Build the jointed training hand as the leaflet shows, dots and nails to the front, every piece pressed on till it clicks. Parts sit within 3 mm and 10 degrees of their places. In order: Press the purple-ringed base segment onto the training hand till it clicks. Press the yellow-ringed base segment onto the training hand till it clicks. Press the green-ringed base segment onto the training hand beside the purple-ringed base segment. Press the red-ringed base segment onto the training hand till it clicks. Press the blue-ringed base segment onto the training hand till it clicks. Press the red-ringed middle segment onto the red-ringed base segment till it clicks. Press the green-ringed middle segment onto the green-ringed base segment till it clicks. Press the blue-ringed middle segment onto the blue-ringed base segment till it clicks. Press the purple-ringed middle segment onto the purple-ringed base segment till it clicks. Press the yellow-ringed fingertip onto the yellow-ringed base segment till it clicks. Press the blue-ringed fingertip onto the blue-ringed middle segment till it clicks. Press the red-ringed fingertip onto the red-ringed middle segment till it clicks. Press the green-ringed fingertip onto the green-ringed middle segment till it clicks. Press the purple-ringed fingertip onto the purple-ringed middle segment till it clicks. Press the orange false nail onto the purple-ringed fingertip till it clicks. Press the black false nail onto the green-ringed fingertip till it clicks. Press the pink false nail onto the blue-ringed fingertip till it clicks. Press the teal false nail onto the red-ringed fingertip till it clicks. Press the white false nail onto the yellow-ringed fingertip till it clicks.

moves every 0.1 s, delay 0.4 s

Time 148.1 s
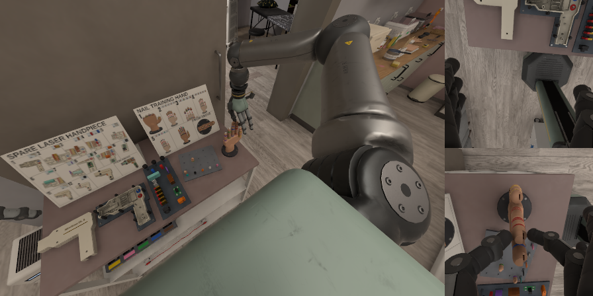C554 R518632390505600495562493422017t500483644i523579645m500517646r477578645e568533350 L376590259501600500582500557126t500576645i523426647m500426647r477426647e384494188 E465553

R455517481500506500500i500511492r500511492e464506508
R457521481500507501500i500505495r500509493e465506506
R459521481501508501500i500506494e467509505
R459522480501508501500r500503497
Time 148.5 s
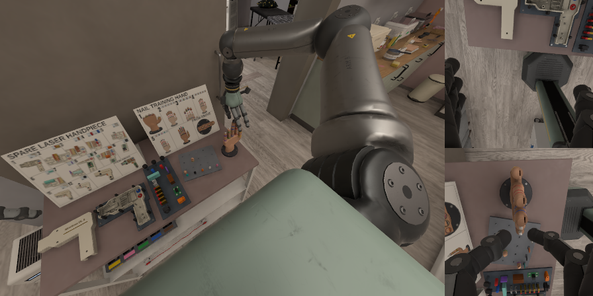C553 R508624386504600495559494419019t500482644i523590639m500518646r477589639e564530350 L376590259500600500582500557126t500576645i523426647m500426647r477426647e383494188 E465553

R458521481500508501500i500504497
R459521482500508501500
R458523482501508501500t500499500
R463527484501507501500
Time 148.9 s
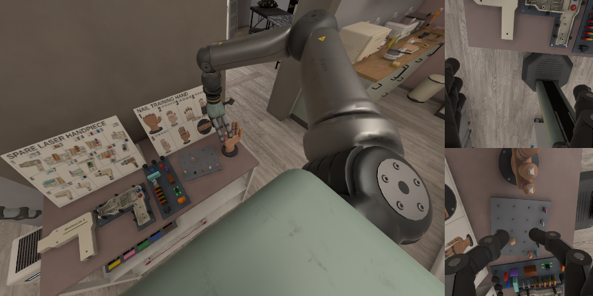C554 R489632377503600495550494413023t500479645i523599632m500520647r477601631e550532353 L376590259501600500582500557126t500576645i523426647m500426647r477426647e384494188 E465553

R468533485500507500500
R475539488500506501500
R483541492501505501500
R490539495501504501500
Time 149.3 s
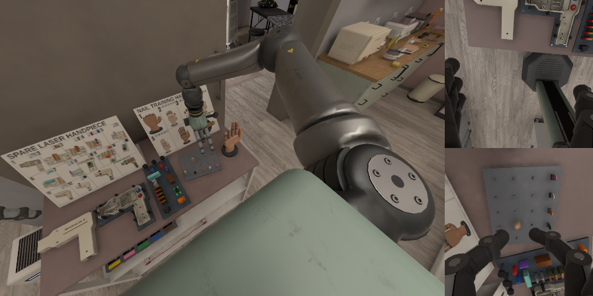C554 R470642370502600495538495408023t500479645i523603629m500520647r477602629e534540354 L376590259501600500582500557126t500576645i523426647m500426647r477426647e384494188 E465553

R496531497501503501500
R499522498
R500514499500501500500
hold
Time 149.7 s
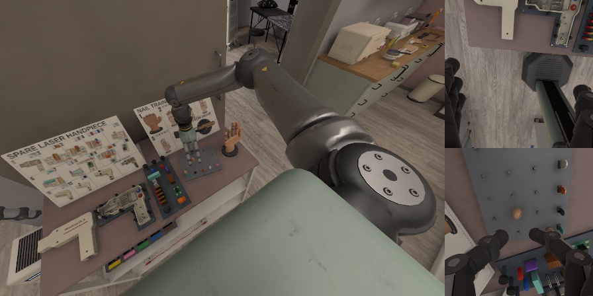C554 R458659365502600495530495405023t500478645i523603629m500520647r477602629e521551352 L376590259501600500582499557126t500576645i523426647m500426647r477426647e384494188 E465553

R502501500
hold
hold
hold
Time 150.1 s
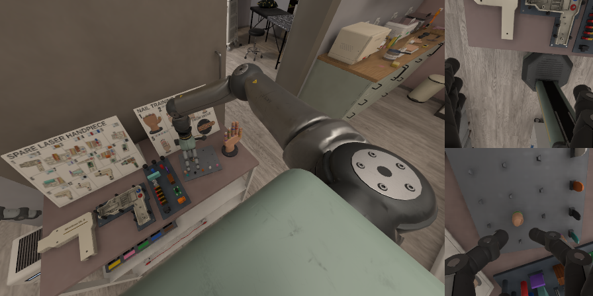C554 R456670364501600496527495404024t500478645i523603629m500520647r477602629e517559350 L376590259501600500582499557126t500576645i523426647m500426647r477426647e384494188 E465553

R501499499
R501503499
R501509499
R502514499e493508497
R501517499500499501500e492509497
R501515499
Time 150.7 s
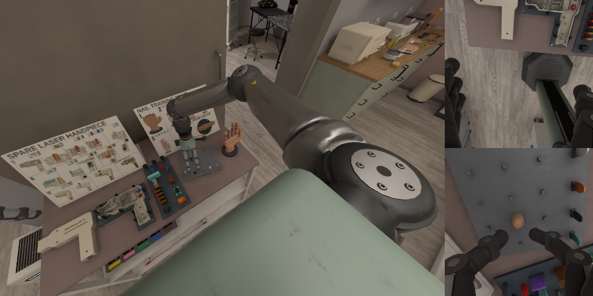C554 R457670364501600496526495404024t500478645i523603629m500520647r477602629e517559351 L376590259501600500582499557126t500576645i523426647m500426647r477426647e384494188 E465553

R502511500
R502506500501500500500t500503500m500496500r500501500
Rt500504500m500495500
Rt500504500m500495500
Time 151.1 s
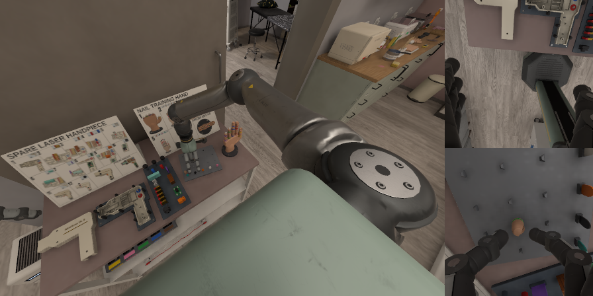C554 R457676364501600495527495404024t500478645i523603629m500520647r477602629e516562350 L376590259501600500582499557126t500576645i523426647m500426647r477426647e384494188 E465553

Rt500504500m500495500r500499501
Rt500504500m500495500
Rt500501500m500499499
Rt500503499i500499501m500494497r500499501
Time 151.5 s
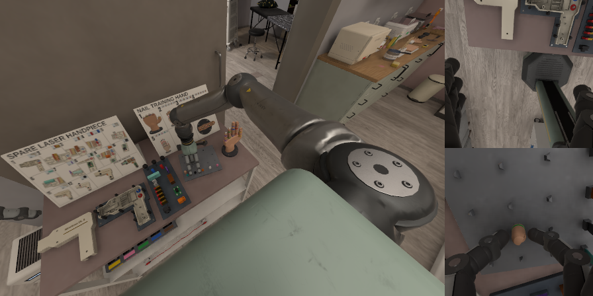C554 R457679364501600496527496404019t500480645i523603629m500517647r477604628e515564349 L376590259501600500582499557126t500576645i523426647m500426647r477426647e384494188 E465553

Rt500506497i500496503m500489495r500496503
Rt500508497i500492506m500487495r500492506
Ri500494505r500494505
R501496500i500494505r500494505
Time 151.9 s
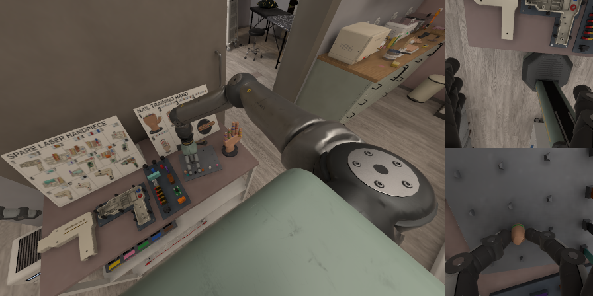C554 R457679364501600496527496404014t500483645i523603629m500514647r477603629e515564349 L376590259501600500582499557126t500576645i523426647m500426647r477426647e384494188 E465553

R501489500i500493505r500493505
R505480501500498500500
R513470503500495500500i500493504r500493504
R523463507500490500500i500493504r500493504
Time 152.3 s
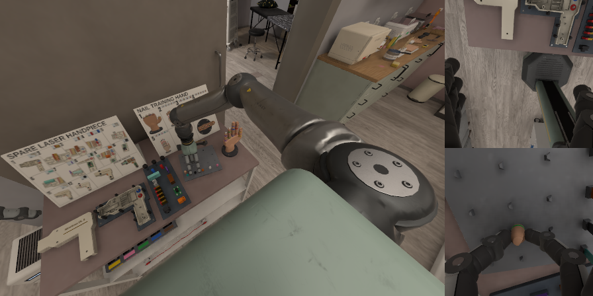C554 R457679364501600496527496404012t500483644i523596634m500513646r477596634e515564349 L376590259501600500582499557126t500576645i523426647m500426647r477426647e384494188 E465553

R531462511500486500500i500493504r500493504
R536464512499484500500i500493504r500493504
R538464513499482500500
R538465513500480500500
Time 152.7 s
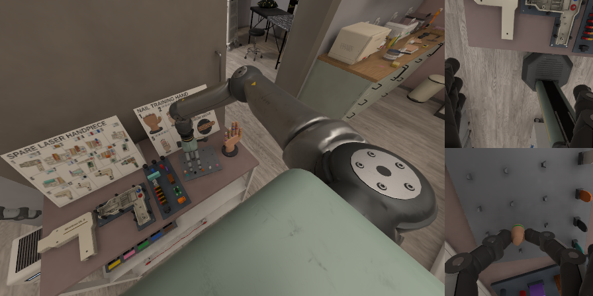C554 R459671365501600496531496405012t500483644i523589640m500513646r477589639e519558351 L376590259501600500582499557126t500576645i523426647m500426647r477426647e384494188 E465553

R538465513500479500500e529471499
R537466513500480499500e528473497
R537465512500481499500e532484497
R538465512499481499500e535489496
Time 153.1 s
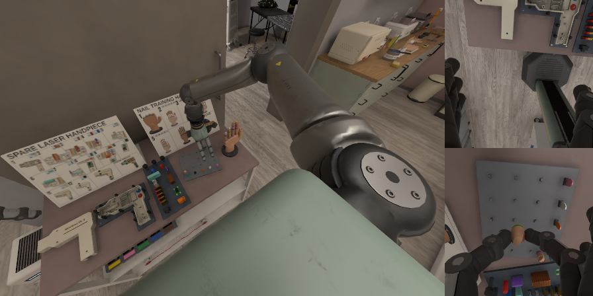C554 R473655370502600497553496415012t500483644i523581644m500513646r477581644e534545354 L376590259501600500582499557126t500576645i523426647m500426647r477426647e384494188 E465553

R537467513499483500500e530487494
R533470512500486500500
R529473510500489500500
R522480506500493499500
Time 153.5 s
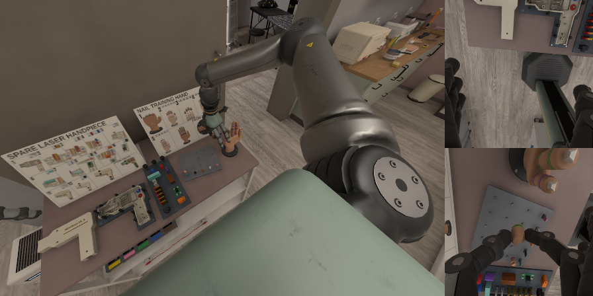C554 R490640376503600498576496435012t500483644i523580645m500513646r477580644e550535353 L376590259501600500582499557126t500576645i523426647m500426647r477426647e384494188 E465553

R514486504500497499500e506491496
R507492502e501491497
R503496500
hold
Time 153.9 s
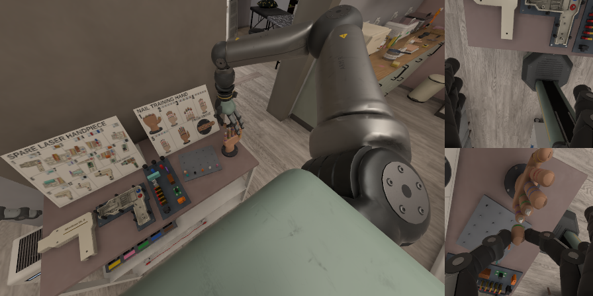C554 R504627381503600498589497454012t500483644i523580645m500513646r477580644e563529350 L376590259501600500582499557126t500576645i523426647m500426647r477426647e383494188 E465553

hold
hold
R501504499501499501500
R501509500
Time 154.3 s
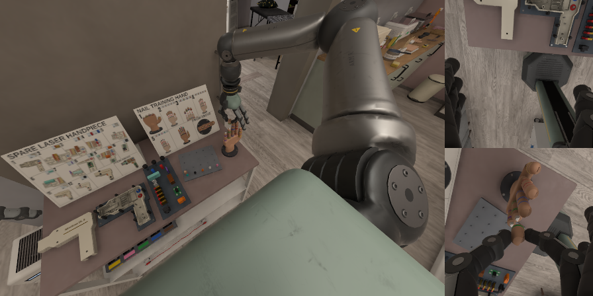C554 R508623383504600498590496456012t500483644i523580645m500513646r477580644e566526349 L376590259501600500582500557126t500576645i523426647m500426647r477426647e384494188 E465553

R501512500501499501500
R501512499
R501511499500499501500
R501508499
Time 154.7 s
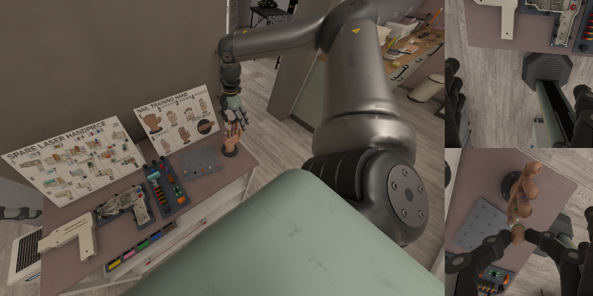C554 R508625383503600498590497457012t500483644i523580645m500513646r477580644e566527349 L376590259501600500582500557126t500576645i523426647m500426647r477426647e384494188 E465553

R501506499
R500504499
hold
hold
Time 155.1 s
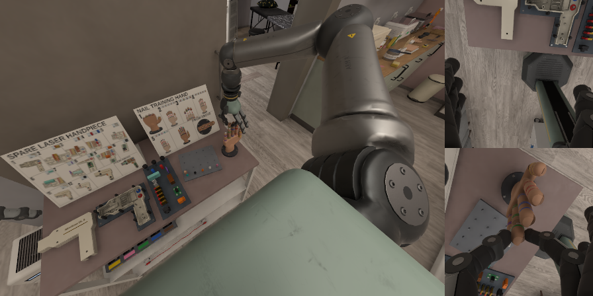C554 R508630383502600499591498458012t500483644i523580645m500513646r477580644e567529349 L376590259501600500582500557126t500576645i523426647m500426647r477426647e384494188 E465553

hold
R501502499t500514494i500501499m500481492r500500499
R501504499t500520490m500471485
R501506499t500521490i500499500m500470484r500499500
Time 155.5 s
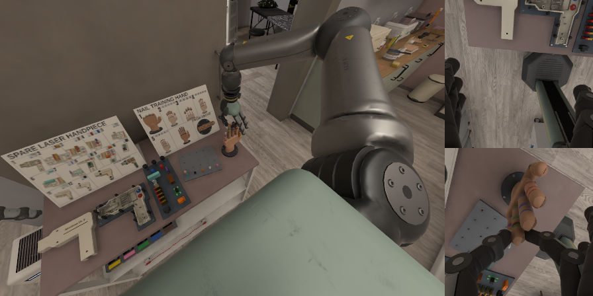C554 R508631383502600499591498458012t500483644i523580645m500513646r477580644e566530350 L376590259501600500582500557126t500576645i523426647m500426647r477426647e384494188 E465553

R501507499
R501507499t500519491i500498501
R501507499r500499501
R501508499
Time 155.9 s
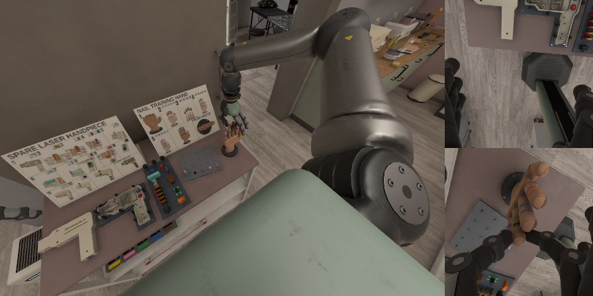C553 R508632383502600499591498458010t500485643i523580644m500513646r477580644e566531350 L376590259501600500582499557126t500576645i523426647m500426647r477426647e384494188 E465553

R501509499
R501507499
R502507499
R502508499
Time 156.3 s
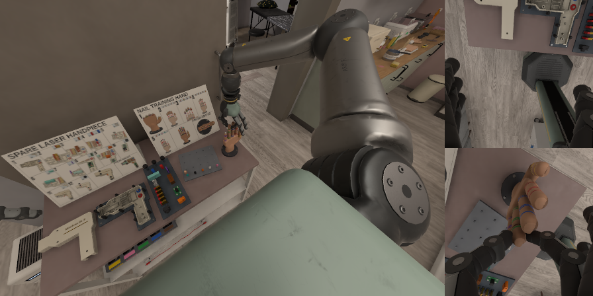C553 R508633384502600499591498458010t500486643i523579645m500513646r477579645e566531351 L376590260501600500582499557126t500576645i523426647m500426647r477426647e383494189 E465553

hold
Rt500518492i500499500m500469483r500499500
hold
hold
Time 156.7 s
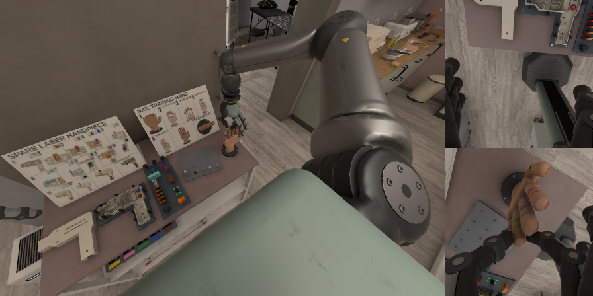C553 R508634384502600499591498458010t500486643i523578645m500513646r477578645e566532351 L376590260501600500582499557126t500576645i523426647m500426647r477426647e383494189 E465553

R501501500t500509496m500483493
R501502499t500501500i500501500m500499500r500501500
R501502499t500500499m500501500
R502500498t500499500
Rt500499500m500499500
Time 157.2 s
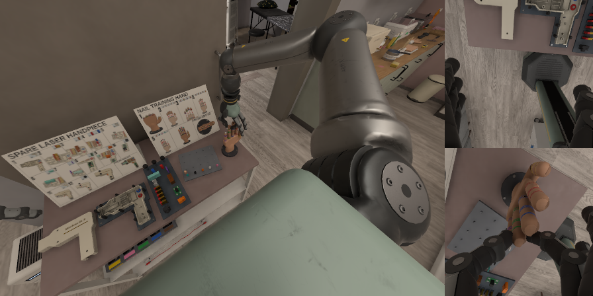C553 R508634384502600499591498458010t500486643i523577645m500513646r477577645e566532351 L376590260501600500582499557126t500576645i523426647m500426647r477426647e383494189 E465553

Rt500499500m500500499
Rt500499500m500501500
R501500499t500499500
hold
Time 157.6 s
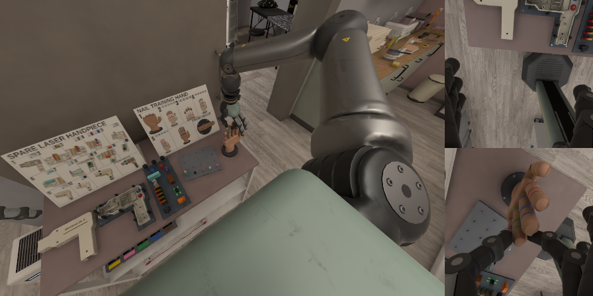C554 R508634383502600499591498458014t500484643i523578645m500516646r477578645e566532350 L376590259501600500582500557126t500576645i523426647m500426647r477426647e384494188 E465553

hold
R501492499
R499484498
R492479493500497500500
R482480487500493500500i500509495m500502500r500509495
R471495479500486499500t500499501i500514492r500514492
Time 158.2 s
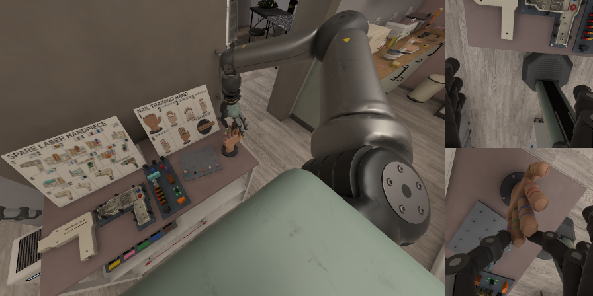C554 R508634383502600499591498458016t500482643i523578645m500516646r477578645e566532350 L376590259501600500582500557126t500576645i523426647m500426647r477426647e384494188 E465553

R462512473500479499500t500498501i500516490m500503500r500514492
R458522471500474499500t500497501i500515490r500513491e460503507
R459524471500471500500t500498501r500511491
R459525471500468500500i500507494r500509493e459513505
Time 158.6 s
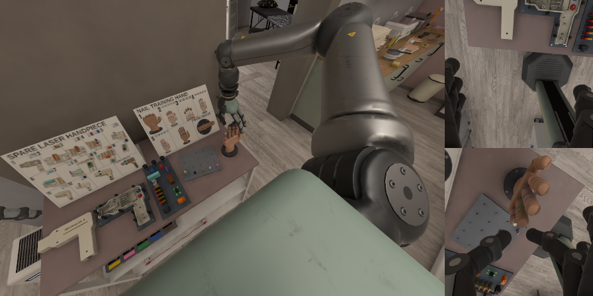C554 R504626380502600499593498463017t500482643i523580644m500517646r477580644e565528349 L376590259500600500582500557126t500576645i523426647m500426647r477426647e383494188 E465553

R461524471500467500500e458516503
R460524471500465500500
R460523472500466500500
R460525471500467500500i500501499
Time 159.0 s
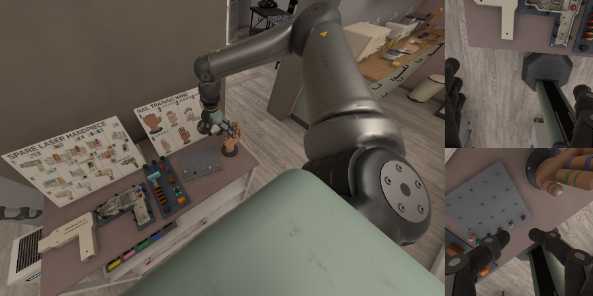C554 R487635369504600500600496500022t500480644i523599632m500519646r477597634e549529352 L376590259501600500582500557126t500576645i523426647m500426647r477426647e384494188 E465553

R461526472500468501500
R465529475501471501500
R469533478501474500500
R480535485500480500500
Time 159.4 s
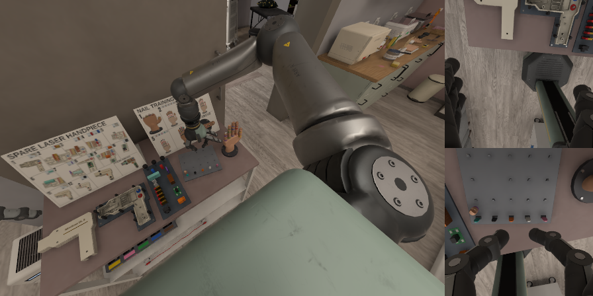C554 R469645356504600501587496549023t500479645i523602630m500519646r477603629e530535352 L376590259500600500582500557126t500576645i523426647m500426647r477426647e384494188 E465553

R490533491500485501500
R498525497500492501500
R501515499500496501500
R502507500
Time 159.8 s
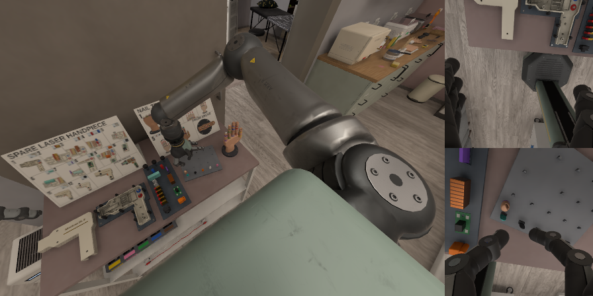C554 R453659346504600504556495582023t500479645i523602629m500519646r477602629e511542348 L376590259501600500582499557126t500576645i523426647m500426647r477426647e384494188 E465553

hold
R501499500
hold
hold
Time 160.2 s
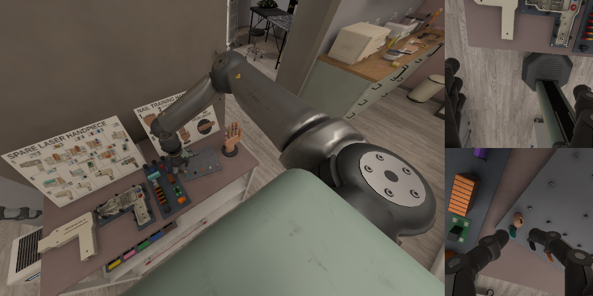C554 R450670343502600504543496590023t500479645i523602629m500519646r477602629e505549346 L376590259501600500582499557126t500576645i523426647m500426647r477426647e384494188 E465553

hold
R502499500
R502499501
hold
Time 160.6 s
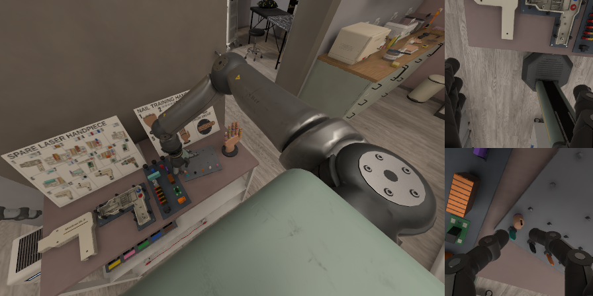C554 R450671343502600504543496590023t500479645i523602629m500519646r477602629e505550346 L376590259501600500582499557126t500576645i523426647m500426647r477426647e384494188 E465553

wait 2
R501506499
R501513499
R501516500
R501516500
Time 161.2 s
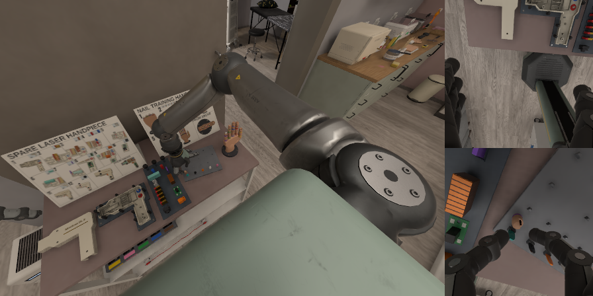C554 R450671344502600504543496590023t500479645i523602629m500519646r477602629e505550346 L376590259501600500582499557126t500576645i523426647m500426647r477426647e384494188 E465553

R501513500
R502508500t500501500m500499500
R502503500t500505500m500496500
hold
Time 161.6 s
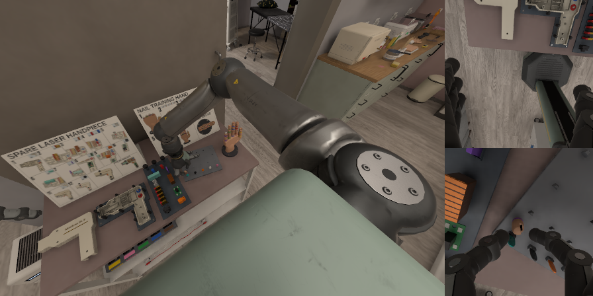C553 R450676344502600504543496590023t500479645i523602629m500519646r477602629e504553345 L376590259501600500582499557126t500576645i523426647m500426647r477426647e384494188 E465553

Rt500505500m500496500
Rt500505500m500496500
Rt500505500m500496500
Rt500502499i500500501m500497499
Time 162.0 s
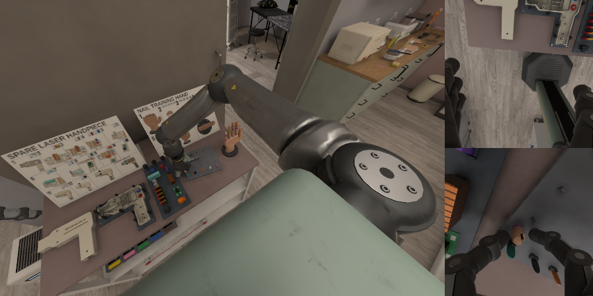C554 R450680344502600504543496590021t500480645i523602629m500518646r477602629e503556345 L376590259501600500582499557126t500576645i523426647m500426647r477426647e384494188 E465553

Rt500504498i500498502m500492497r500498502
Rt500507496i500494505m500487494r500494505
Ri500494505m500488495r500492506
R501499499t500508497i500494505m500488495r500493506
R501493499i500494505m500488496r500494505
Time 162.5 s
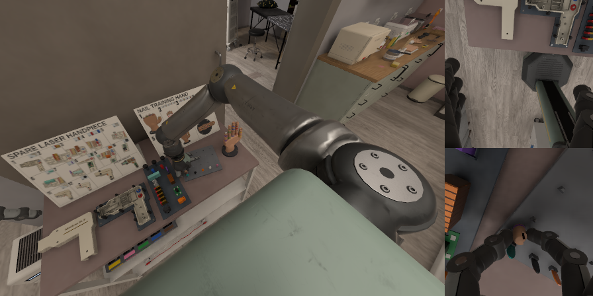C553 R450680344502600504543496590013t500485645i523603629m500516647r477602629e503556345 L376590259501600500582499557126t500576645i523426647m500426647r477426647e384494188 E465553

R502485500501502500500i500493505r500493504
R506474503501507500500i500493504
R511466506500514500500i500493504r500497502
R521463513499524501500i500493504
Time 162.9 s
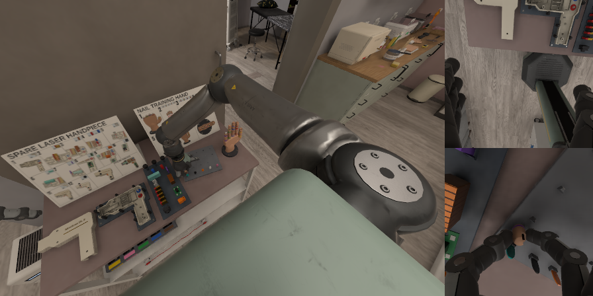C554 R450680344502600504543496590011t500485644i523597634m500514646r477595635e503556345 L376590259501600500582499557126t500576645i523426647m500426647r477426647e384494188 E465553

R529464519500533501500i500493504
R535468522500539500500i500493504
R536472523499542500500i500494503
R535473523499544500500
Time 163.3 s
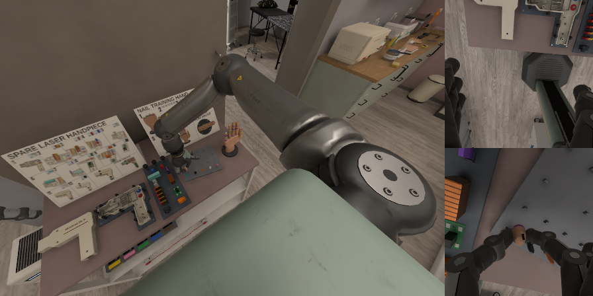C553 R452670345503600504553495585011t500485644i523588640m500514646r477585642e508549347 L376590259501600500582499557126t500576645i523426647m500426647r477426647e384494188 E465553

R533475522500544499500
R533476521500544499500
R534475521500544500500
R535474522500545500500
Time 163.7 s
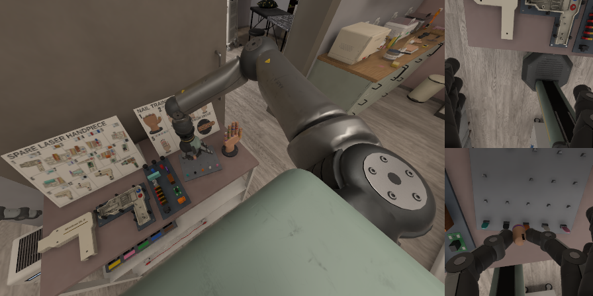C554 R466655354503600502590496543011t500485644i523581644m500514646r477586642e526543353 L376590259501600500582499557126t500576645i523426647m500426647r477426647e384494188 E465553

R536474523500543500500e532487497
R536474523500540500500e529483495
R534475521499535500500e527489495
R530477519499528500500
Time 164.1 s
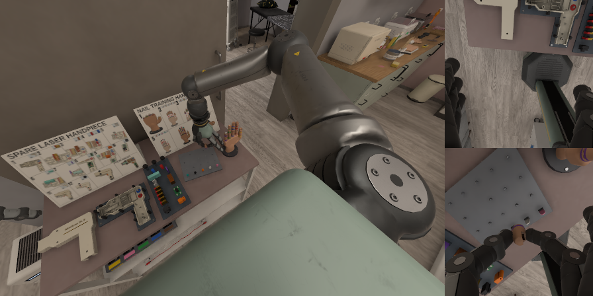C554 R480644364504600499597496476011t500485644i523579645m500514646r477586642e544541355 L376590259501600500582499557126t500576645i523426647m500426647r477426647e384494188 E465553

R524481516500520500500e514493496
R517488510500511499500e507489496
R510492506500505499500e501492498
R505495503e499495499
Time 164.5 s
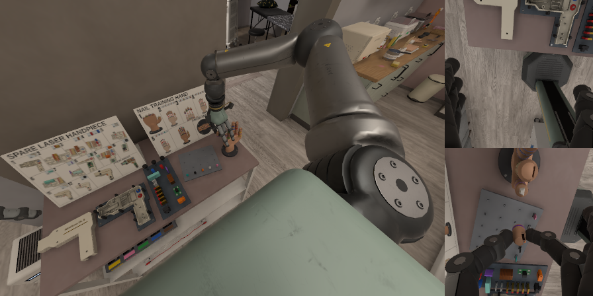C554 R495633374502600497566496425011t500485644i523579645m500514646r477587642e559535353 L376590259501600500582499557126t500576645i523426647m500426647r477426647e384494188 E465553

hold
hold
hold
hold
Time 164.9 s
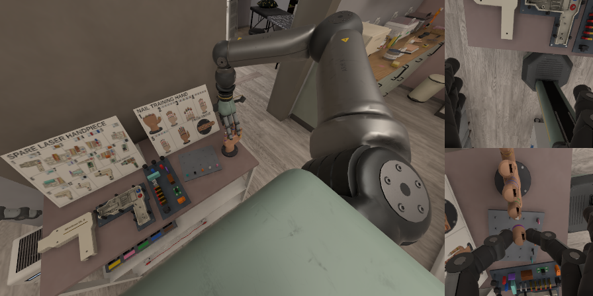C554 R503628379502600496549495413011t500485644i523579645m500514646r477587642e564532351 L376590259501600500582500557126t500576645i523426647m500426647r477426647e383494188 E465553

hold
R500499498
hold
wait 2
R500505499
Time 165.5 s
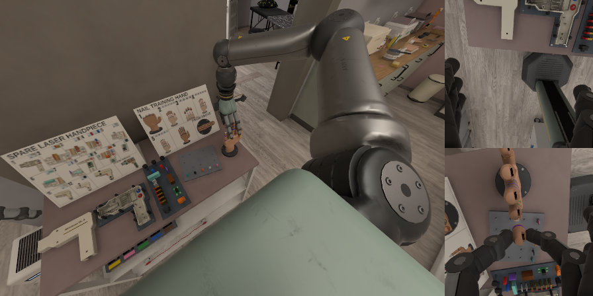C554 R504627380502600496549495413011t500485644i523579645m500514646r477587642e564531351 L376590259501600500582500557126t500576645i523426647m500426647r477426647e384494188 E465553

R500511499499500500500
R500513500498500500500
R500513500498500500500
R500512499
R500509499
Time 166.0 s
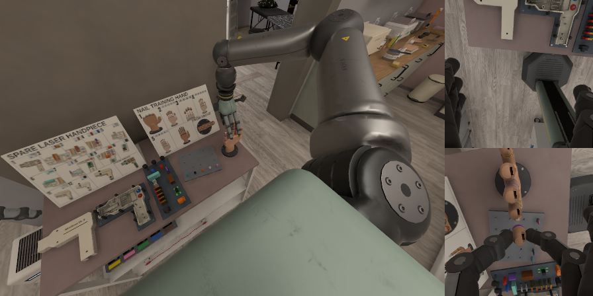C554 R503628380502600496549495413011t500485644i523579645m500514646r477587642e564532351 L376590259501600500582500557126t500576645i523426647m500426647r477426647e384494188 E465553

R501506499
R501505499
hold
hold
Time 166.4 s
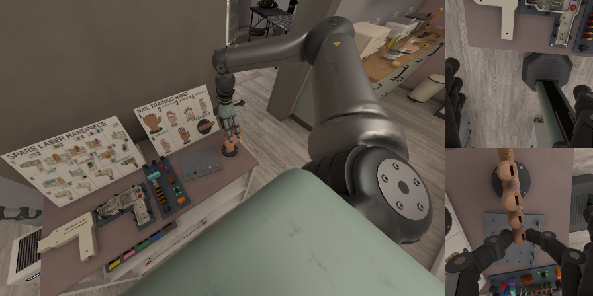C554 R503634380503600493549493413011t500485644i523579645m500514646r477587642e562535352 L376590259501600500582500557126t500576645i523426647m500426647r477426647e384494188 E465553

hold
R501502499t500513495i500501499m500479491r500503498
R501504499t500520490m500470483
R501506499t500520490i500501500m500469482
